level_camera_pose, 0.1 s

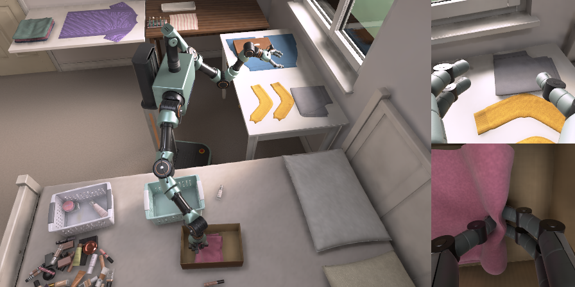R -101 1465 421, -7 99 -14, -100 -7 -4, 3, tips 0 -15 144, 12 5 146, -12 4 146. L 419 1065 1485, 92 39 7, 1 16 -99, 80, tips 0 49 145, 12 -48 146, -12 -48 147. Base. Camera 2131, 0 80 61, 100 0 0
R475866355493599486400493496003t500500500i500500500m500500500 L605766621592539507501516401080t500500500i500500500m500500500 B500500500

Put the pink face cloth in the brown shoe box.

R475866355493599486400493496052t500475502i500530501m500531501
